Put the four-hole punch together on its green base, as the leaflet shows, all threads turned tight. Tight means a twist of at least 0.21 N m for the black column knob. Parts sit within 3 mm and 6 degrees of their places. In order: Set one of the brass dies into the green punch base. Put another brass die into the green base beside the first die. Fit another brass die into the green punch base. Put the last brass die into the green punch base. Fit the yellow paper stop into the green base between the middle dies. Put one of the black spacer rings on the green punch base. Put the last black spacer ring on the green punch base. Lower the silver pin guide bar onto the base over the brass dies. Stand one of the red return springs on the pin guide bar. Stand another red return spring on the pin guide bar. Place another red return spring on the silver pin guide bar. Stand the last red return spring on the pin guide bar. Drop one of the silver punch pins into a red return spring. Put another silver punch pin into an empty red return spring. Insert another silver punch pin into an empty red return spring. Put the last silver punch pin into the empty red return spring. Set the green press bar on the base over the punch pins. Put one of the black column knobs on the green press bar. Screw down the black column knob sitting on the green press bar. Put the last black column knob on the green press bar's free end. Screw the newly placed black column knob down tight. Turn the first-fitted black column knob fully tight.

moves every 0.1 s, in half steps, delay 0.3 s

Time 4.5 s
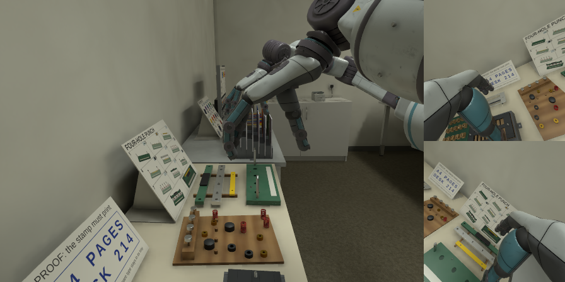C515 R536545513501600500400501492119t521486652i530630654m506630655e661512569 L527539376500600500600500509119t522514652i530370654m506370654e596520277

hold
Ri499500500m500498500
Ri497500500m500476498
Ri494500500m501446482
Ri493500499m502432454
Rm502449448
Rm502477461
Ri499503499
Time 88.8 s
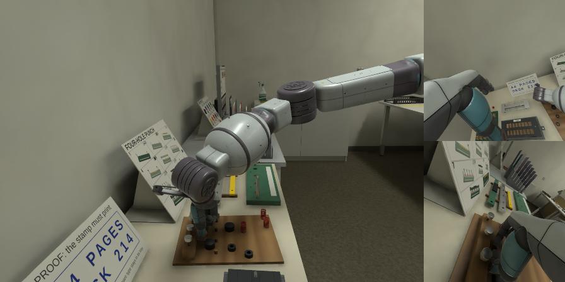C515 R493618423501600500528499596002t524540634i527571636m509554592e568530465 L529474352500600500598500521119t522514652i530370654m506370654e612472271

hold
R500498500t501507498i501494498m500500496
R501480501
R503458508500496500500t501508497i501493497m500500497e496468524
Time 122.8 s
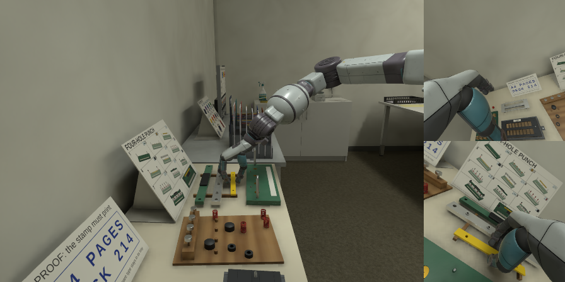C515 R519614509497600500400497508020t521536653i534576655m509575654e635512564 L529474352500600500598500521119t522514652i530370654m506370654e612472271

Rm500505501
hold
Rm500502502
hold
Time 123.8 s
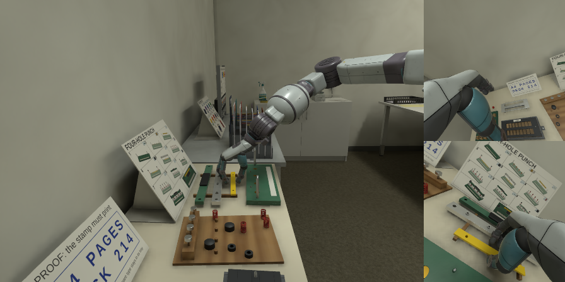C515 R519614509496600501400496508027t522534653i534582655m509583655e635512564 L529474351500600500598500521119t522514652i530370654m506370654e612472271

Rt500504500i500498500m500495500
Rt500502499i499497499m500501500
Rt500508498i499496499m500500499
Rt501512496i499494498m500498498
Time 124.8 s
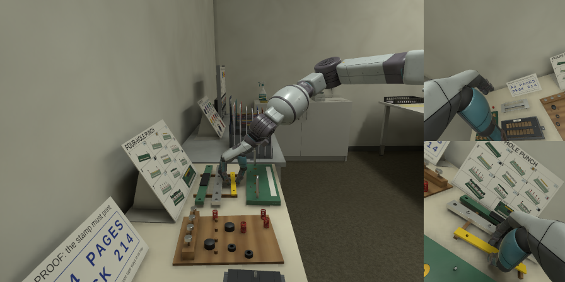C515 R519615510497600501400497508015t522539653i534574655m509575654e635513564 L529474351500600500598500521119t522514652i530370654m506370654e612472271

R501464501
R520450502500502497500
R545452505501506496500
R574468513501510493500
R588490515500512492500
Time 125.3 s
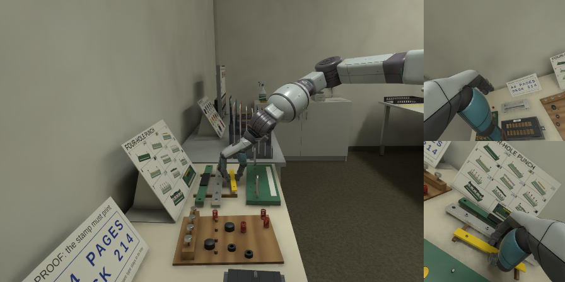C515 R520611510498600501400498508015t521540653i534574655m509576654e636512565 L529474352500600500598500521119t522514652i530370654m506370654e612472271

R570516511500508492500
R537530505500504494500
R511526500
hold
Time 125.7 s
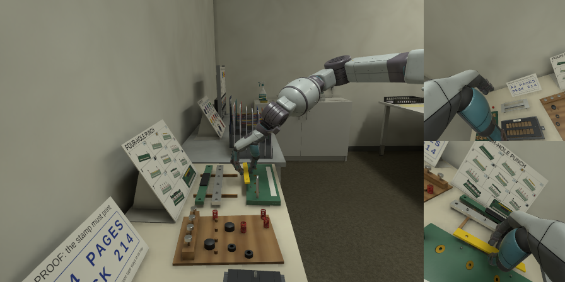C515 R535605512502600501401502515015t521540653i534574655m509576654e648511569 L529474351500600500598500521119t522514652i530370654m506370654e612472271

hold
hold
hold
R501500501
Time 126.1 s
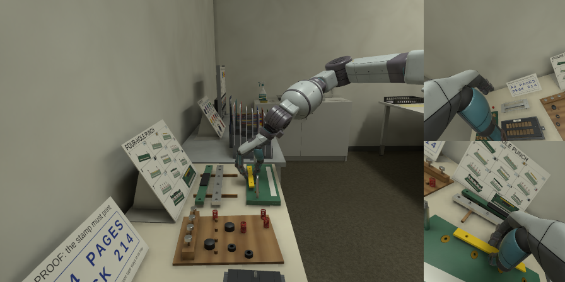C515 R538610512504600501401504516015t521540653i534574655m509576654e650512570 L528474351500600500598500521119t522514652i530370654m506370654e612472271

Rt503511497m500495498
hold
R501500501
hold
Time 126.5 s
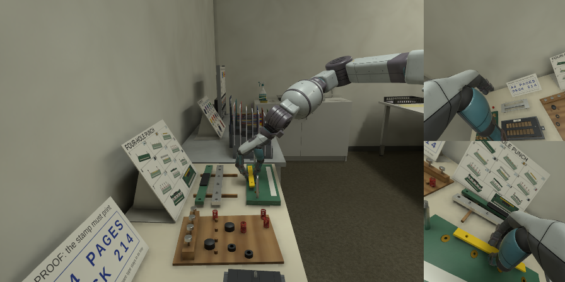C515 R538609512504600501401504516015t521540653i534574655m509576654e650512570 L529474352500600500598500521119t522514652i530370654m506370654e612472271

hold
hold
R500502500
R497506500500502503500
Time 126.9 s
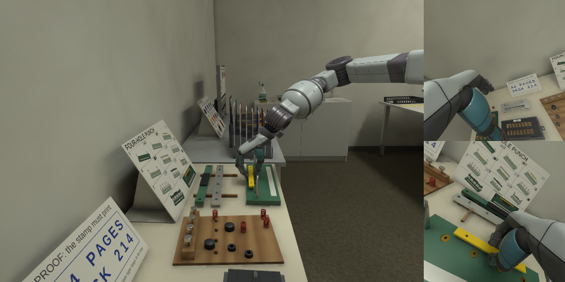C515 R538609512504600501401504516015t522539653i534574655m509576654e650512570 L529474352500600500598500521119t522514652i530370654m506370654e611472271

R497508500
R500508500
R500506500501500501500
R500506500
R500506500
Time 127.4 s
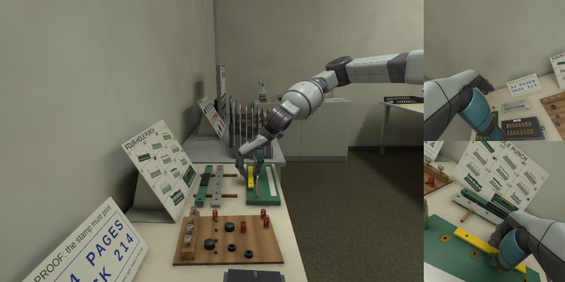C515 R538610512503600501401502517015t522539653i534574655m509576654e650512570 L529474352500600500598500521119t522514652i530370654m506370654e612472271

R500506500
R500500500
hold
hold
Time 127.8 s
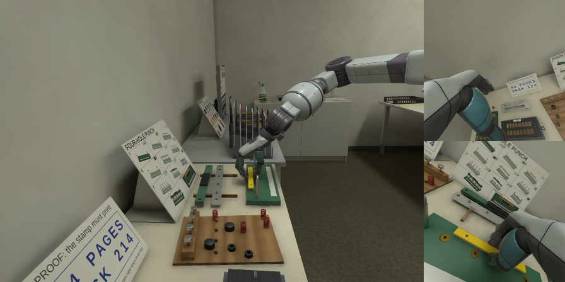C515 R538611512502600501401502517015t522539653i534574655m509576654e650512570 L529474352500600500598500521119t522514652i530370654m506370654e612472271

hold
hold
hold
hold
R499502501
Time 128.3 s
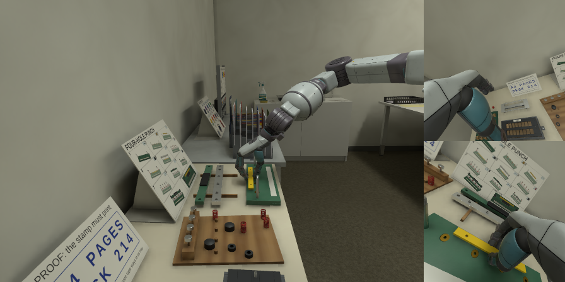C515 R538611512502600501401502517015t522539653i534574655m509576654e650512570 L529474352500600500598500521119t522514652i530370654m506370654e611472271

hold
hold
R503502500
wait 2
R500502500
hold
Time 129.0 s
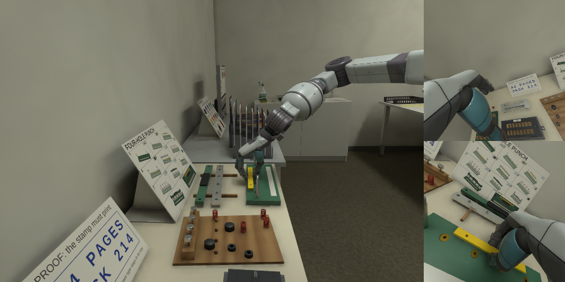C515 R538612513502600502401502517015t522540653i534574655m509576654e650512570 L529474351500600500598500521119t522514652i530370654m506370654e612472271

R500504500
hold
hold
R500500500
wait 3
Rt501507498i499495498m499497499
Rt500501500i500499500m500499500
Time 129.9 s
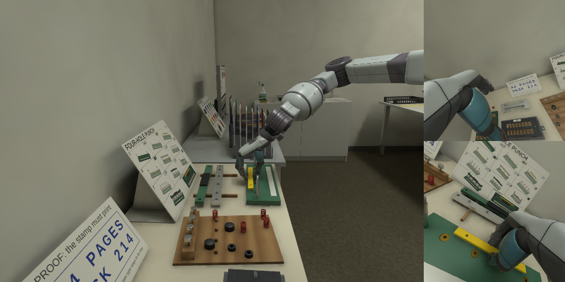C515 R538612513502600501401502517015t522540653i534575655m509576654e650512570 L529474352500600500598500521119t522514652i530370654m506370654e611472271

Rt500499500i500501500m500501500
hold
Rt500499500i500501500m500501500
Rt500499500i500501500m500501500
Rt500497500i500503500m500503500
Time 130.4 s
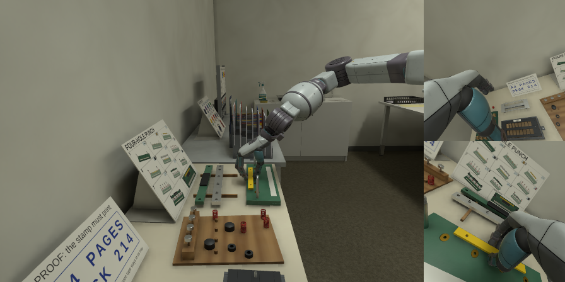C515 R538611512502600502401502517018t522538653i535576655m509577654e650512570 L529474352500600500598500521119t522514652i530370654m506370654e612472271

Rt500496500
hold
Rt501497500m500500499
Rm500499500
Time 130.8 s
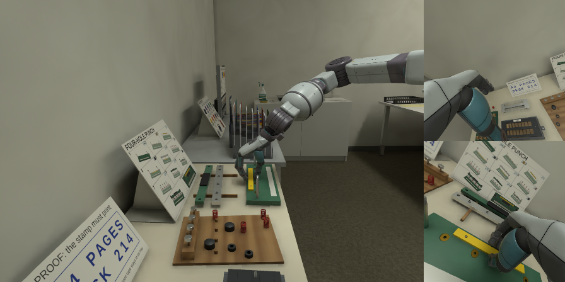C515 R538612512502600501401502517021t522537653i535578655m509579654e650512570 L529474352500600500598500521119t522514652i530370654m506370654e612472271

hold
hold
Rt500501500
hold
R499500499t500502500
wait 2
Rt499501500i499502499m500501500
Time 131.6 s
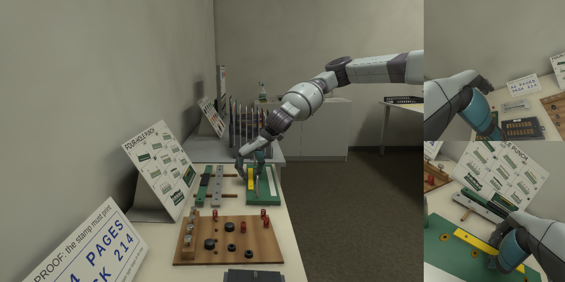C515 R538612512502600502401502517025t522534653i535579655m509579654e650512570 L529474352500600500598500521119t522514652i530370654m506370654e612472271

hold
hold
R500496500i500501500
R500490500
R500484500
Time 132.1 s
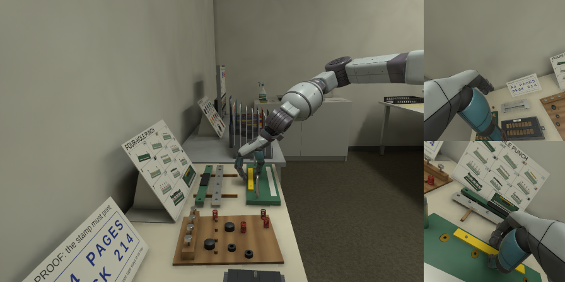C515 R538612512502600502401502517024t522536653i534580655m509580654e649512570 L529474352500600500598500521119t522514652i530370654m506370654e612472271

R500482500i500499500
R500488500
hold
hold
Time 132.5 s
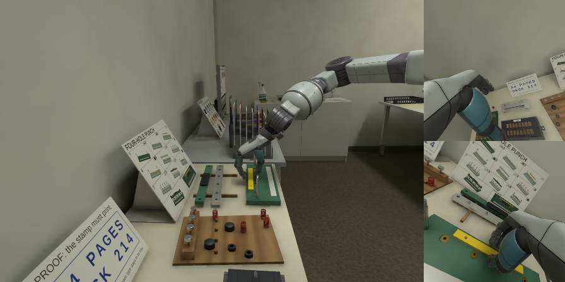C515 R538610512502600502401502517024t522536653i534581655m509580654e650512570 L529474352500600500598500521119t522514652i530370654m506370654e612472271

hold
Rt500496501i500505501m499498499
Rt499483503i497520504m498485487
Rt499466502i494535502m498474465
Rt500460499i490541497m499479453
Rt501470497i492529495m501490459
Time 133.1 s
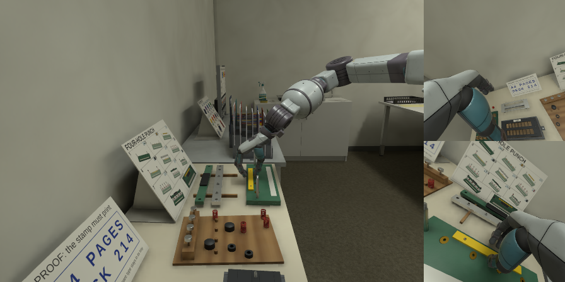C515 R538608512502600502401502517025t522535653i534581655m509580654e651512570 L529474352500600500598500521119t522514652i530370654m506370654e612472271

Rt501480496i494516496m501497476
Rm501498489
Rm500499493
Ri499500500m500501495
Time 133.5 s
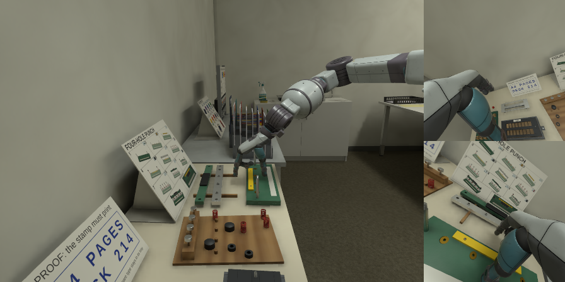C515 R538608512502600502401502517073t521496654i525624655m507555607e651512570 L529474352500600500598500521119t522514652i530370654m506370654e612472271

hold
hold
R500478500t500507502i500498501
R498454496t500511502i500495502
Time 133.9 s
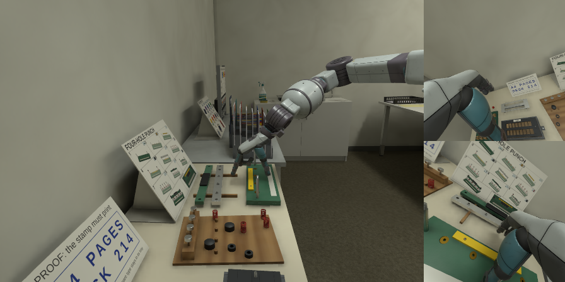C515 R538608512502600502401502517084t522487652i522629653m508554594e651512570 L529474352500600500598500521119t522514652i530370654m506370654e612472271

R498436479500498500500t500514501i500492501
R498432456500496500500t500512500i500490501
R490438435500496500500t499510500i499490500
R487450421500494500500t500509500i500493499
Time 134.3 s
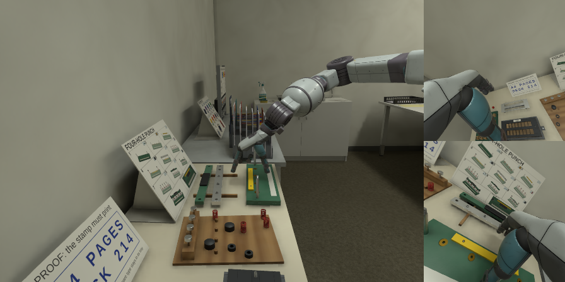C515 R537604512502600501401502517079t522492653i522627654m508554593e652511571 L529474352500600500598500521119t522514652i530370654m506370654e611472271

R487466413499494499500t500509499i500493499e440484479
R487474407500494500500t501510494i500492500e437488476
R487480407500494500500t502511486i500490496e433492472
R488488405500494500500t502511483i500489491e429490468
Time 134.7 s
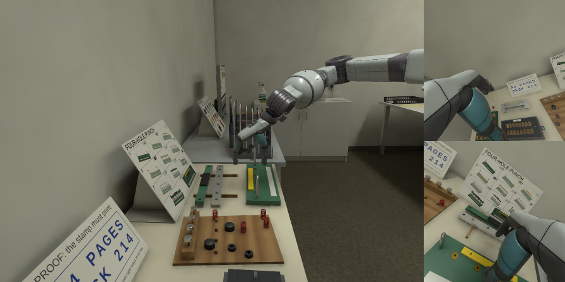C515 R536592502501600501401501515060t521504653i521615655m508554593e647510569 L529474352500600499598500521119t522514652i530370654m506370654e612472271

R488496405500494500500i502490486
R484492404500494500500t501506492i503491484
R487498404500492500500t500507496i502491489
R488504405500492500500t500507498i502490495e430496455
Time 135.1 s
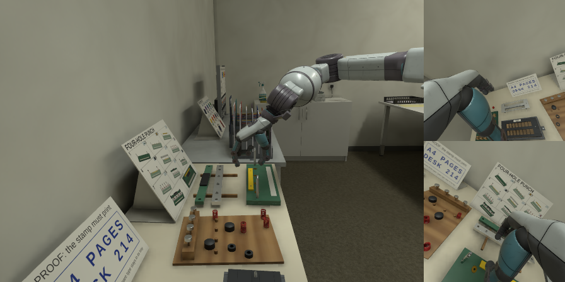C515 R533587480501600501400501510037t523520641i522601651m508554593e633507563 L529475352500600499598500521119t522514652i530370654m506370654e611472271

R488504405499494501500t500503499i501495499e430496449
R487506404499494501500t500504500i500497500e431500448
R487512404499494501500t500498501i500499499e431506442
R485512406499494501500t500498500i501495499m500500498e434506439
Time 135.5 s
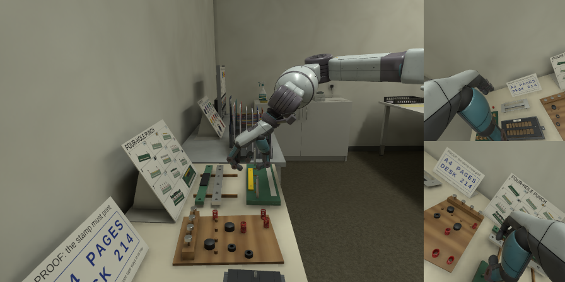C515 R530586460501600501400501504023t524528633i525589636m508554593e617507554 L529474352500600499598500521119t522514652i530370654m506370654e611472271

R485512406499494501500t500499500i500498500m501500500e436506436
R490518407500494500500t500504499e439510436
R488522408500494500500t500503499i500499500m500500501e442514433
R488524408499494501500t500501500i500501500e446518432
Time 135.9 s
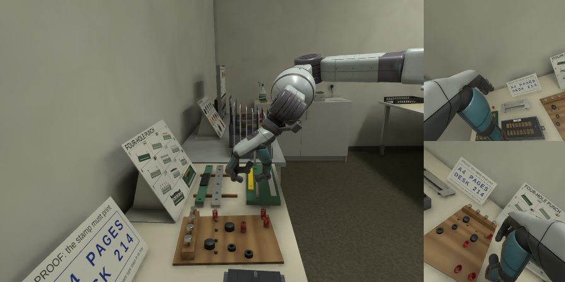C515 R527588440500600501400500500020t524529634i525585635m508554593e602507542 L529474352500600499598500521119t522514652i530370654m506370654e611472271

R487528410499494501500i500499500e449518429
R488534411499492501500t500501500i500501500e452518426
R488542417
R490550427499496501500
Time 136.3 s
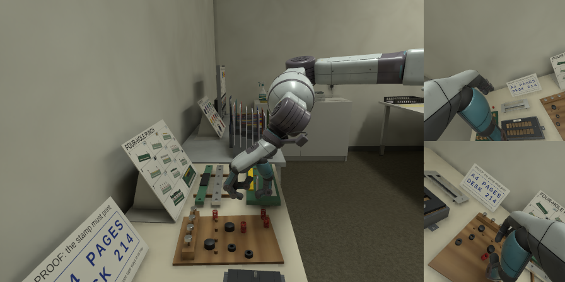C515 R524592421500600501400500496017t524531633i526583635m509554593e589510527 L529474352500600499598500521119t522514652i530370654m506370654e612472271

R493552452499496501500
R498544479
R500526497
hold
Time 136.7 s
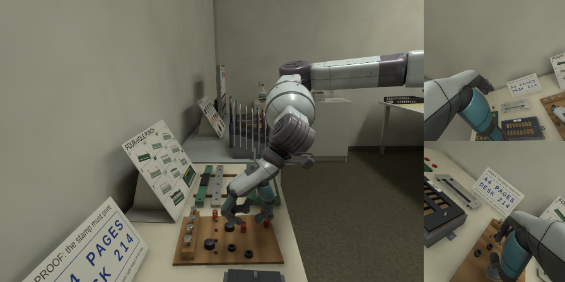C515 R521601403500600500400500492016t524532633i526584635m508554593e580515512 L529474351500600499598500521119t522514652i530370654m506370654e611472271

hold
R500500500
R499504499
R497518500e497502494
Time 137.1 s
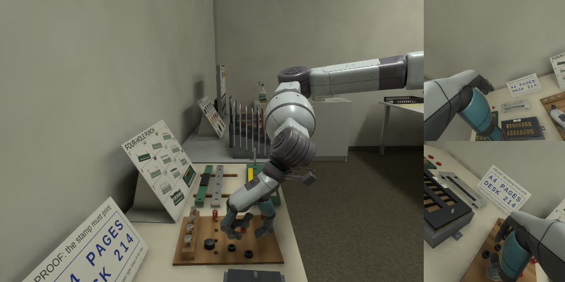C515 R521607400500600500400500491016t524532633i526584635m508554593e579520510 L529474352500600499598500521119t522514652i530370654m506370654e611472271

R497534500e497510492
R499542499
R499542499
R500536500
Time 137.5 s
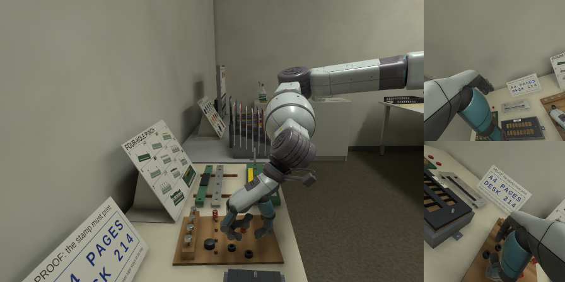C515 R521609400500600500400500491016t524532633i526584635m508554593e579520509 L529474351500600500598500521119t522514652i530370654m506370654e612472271

R499524501
R500514500
hold
hold
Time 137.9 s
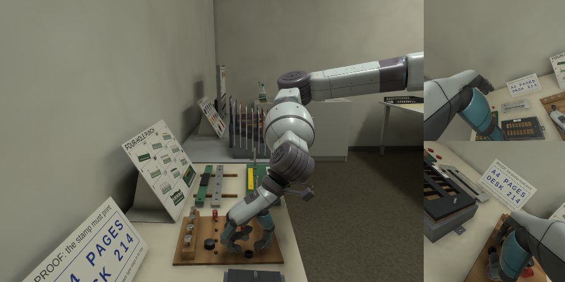C515 R520617400500600500400500491016t524532633i526584635m508554593e579525508 L529474352500600500598500521119t522514652i530370654m506370654e611472271

Rt500501500i500498500
Rt500505500i500495500
hold
Ri501495500
Ri501495500
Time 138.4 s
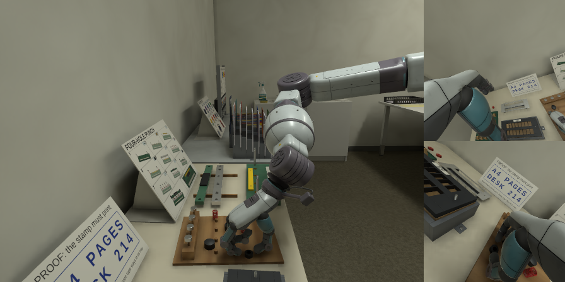C515 R520619400500600500400500491016t524533633i526584635m508554593e579526508 L529474352500600500598500521119t522514652i530370654m506370654e611472271

Ri501495500
Rt500501500i500495500
Rt500502500i500495500
Rt500503500i500495500
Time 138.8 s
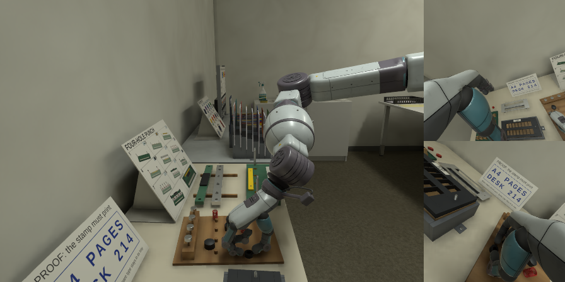C515 R520619400500600500400500491008t524537633i526578635m508554593e579526508 L529474352500600500598500521119t522514652i530370654m506370654e611472271

Rt500499500i500499500
Rt500502499i500498499m500500499
Rm500499496
Rt501504499i501497499
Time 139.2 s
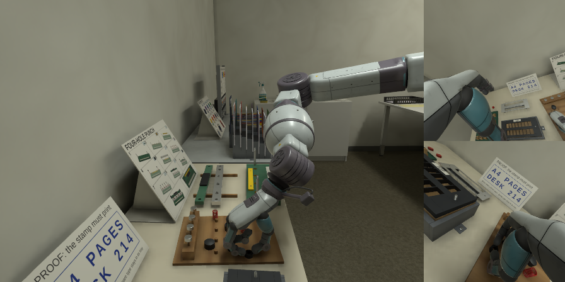C515 R520619400500600500400500491005t524538633i527573636m508554593e579526508 L529474352500600500598500521119t522514652i530370654m506370654e611472271

R500500500m500500496
Rm500500496
Rm500500496
hold
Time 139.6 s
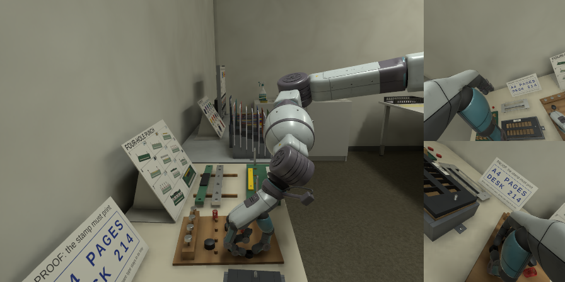C515 R520619400500600500400500491005t524538633i527573636m508554591e579526508 L529474352500600500598500521119t522514652i530370654m506370654e611472271

R500498500m500501497
R500480503e499484501
R500458508e502470513
R505440532e514460538
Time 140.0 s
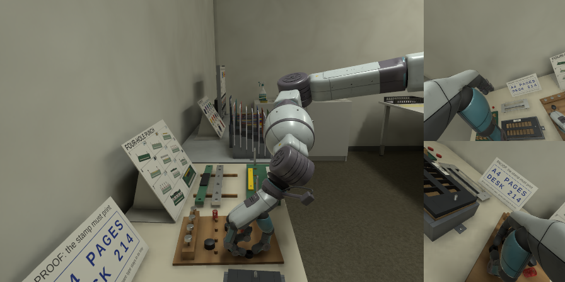C515 R520619400500600500400500491005t524538633i527573636m508554585e579526508 L529474352500600500598500521119t522514652i530370654m506370654e611472271

R511436561e530460564
R516440585e543460580
R516450596e551464585
R516460602e558472587
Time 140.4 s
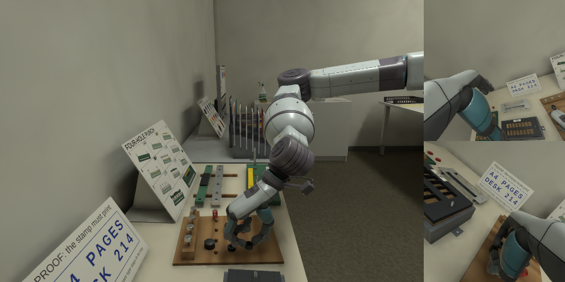C515 R521611403499600500400499491005t524538634i527573636m508555583e580521511 L529474351500600500598500521119t522514652i530370654m506370654e611472271

R516464602e564474584
R516468604501502499500e570476583
R516470604e572480578
R518476606e576488573
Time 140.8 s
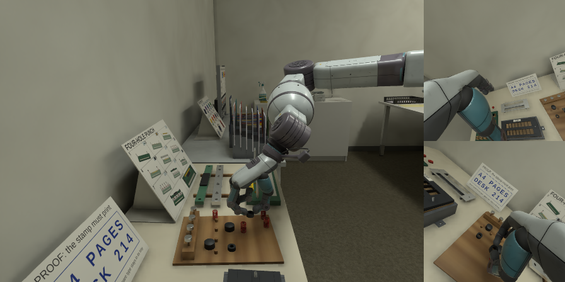C515 R524600422499600500400499491005t524538634i527573636m508555583e591513529 L529474352500600500598500521119t522514652i530370654m506370654e611472271

R516474604e582484573
R518478606e586486569
R518480606e586494560
R515480606e589494558
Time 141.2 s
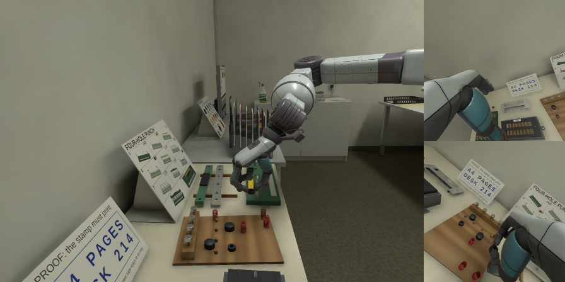C515 R528594444499600500400499492005t524538634i527573636m508555583e606509546 L529474351500600500598500521119t522514652i530370654m506370654e612472271

R518484606e590494553
R516484607
R516484607500502500500
R518486609
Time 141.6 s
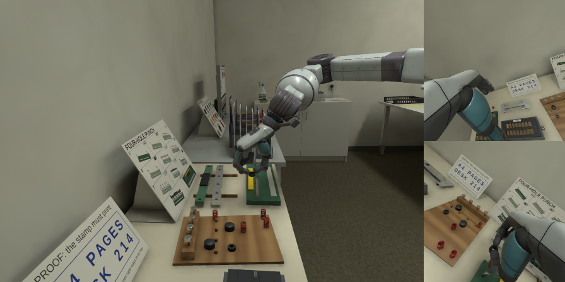C515 R532589466499600500400499492005t524538634i527573636m508555583e625507559 L529474352500600500598500521119t522514652i530370654m506370654e612472271

R519488607
R516488607
R516490607
R518492609501502499500
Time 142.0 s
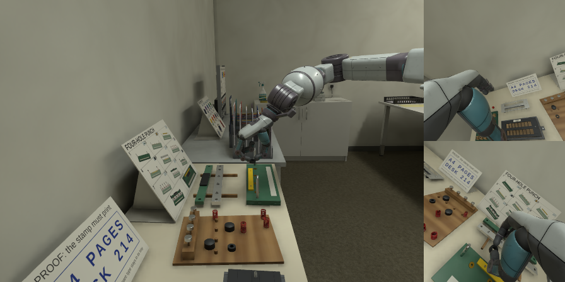C515 R536586488499600500400499492005t524538634i527573636m508555583e645508569 L529474352500600500598500521119t522514652i530370654m506370654e611472271

R516494607
R516496607
R519498607
R518500609
